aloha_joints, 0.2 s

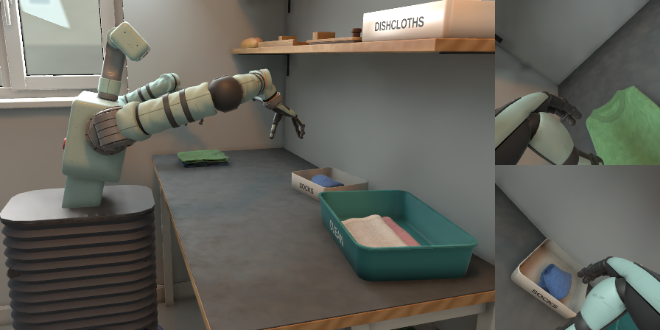R joints 115 49 -81 85 100 -88 91, 641 -78 1013, 0 0 -100, 100 0 0, 81, tips 13 -10 103, 18 89 104, 3 89 105. L joints -11 81 49 114 106 -98 55, 423 506 982, 0 0 -100, -98 -20 0, 56, tips 12 -5 105, 18 -74 105, 4 -74 105. Torso joints 160. Base. Camera 124 -1450 1272, 26 94 -24, 96 -27 0
[-0.195, 1.406, 0.850, 1.992, 1.854, -1.710, 0.963, 0.69, 0.012, -0.005, 0.105, 0.018, -0.074, 0.105, 0.004, -0.074, 0.105, 2.006, 0.861, -1.421, 1.490, 1.749, -1.528, 1.584, 1.00, 0.013, -0.010, 0.103, 0.018, 0.089, 0.104, 0.003, 0.089, 0.105, 0.160, 0.000, 0.000, 0.000]

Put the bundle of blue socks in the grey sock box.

done
